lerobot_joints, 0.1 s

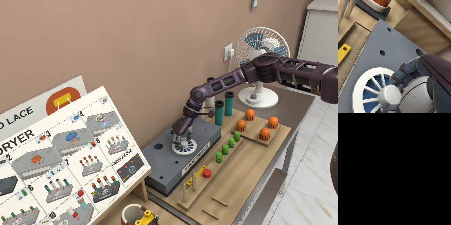R joints 79 50 -103 70 121 -40 -51, 563 -233 97, -2 0 -100, 58 81 -1, 23, tips 13 22 104, 20 58 105, 5 58 104, -8 34 50, -18 34 45. Torso joints 714. Base. Camera 323 513 794, 30 -77 -57, -95 -31 -8
{"j1.pos": 79.1, "j2.pos": 49.6, "j3.pos": -103.3, "j4.pos": 70.5, "j5.pos": 121.2, "j6.pos": -40.5, "j7.pos": -51.4, "grip.pos": 28, "thumb_x.pos": 12.8, "thumb_y.pos": 22.5, "thumb_z.pos": 103.7, "index_x.pos": 20.0, "index_y.pos": 58.0, "index_z.pos": 104.9, "middle_x.pos": 4.8, "middle_y.pos": 57.7, "middle_z.pos": 104.4, "ring_x.pos": -8.0, "ring_y.pos": 33.9, "ring_z.pos": 49.8, "little_x.pos": -18.0, "little_y.pos": 33.6, "little_z.pos": 45.3, "t1.pos": 714.5, "forward.pos": 0.0, "left.pos": 0.0, "turn_left.pos": 0.0}

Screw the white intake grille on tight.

{"j1.pos": 85.0, "j2.pos": 51.4, "j3.pos": -113.5, "j4.pos": 79.0, "j5.pos": 109.7, "j6.pos": -27.9, "j7.pos": -24.1, "grip.pos": 10, "thumb_x.pos": 14.6, "thumb_y.pos": 41.0, "thumb_z.pos": 97.9, "index_x.pos": 18.8, "index_y.pos": 49.0, "index_z.pos": 102.9, "middle_x.pos": 4.6, "middle_y.pos": 50.9, "middle_z.pos": 102.4, "ring_x.pos": -8.0, "ring_y.pos": 34.9, "ring_z.pos": 47.8, "little_x.pos": -18.0, "little_y.pos": 34.5, "little_z.pos": 43.8, "t1.pos": 715.2, "forward.pos": 0.0, "left.pos": -0.1, "turn_left.pos": 0.0}
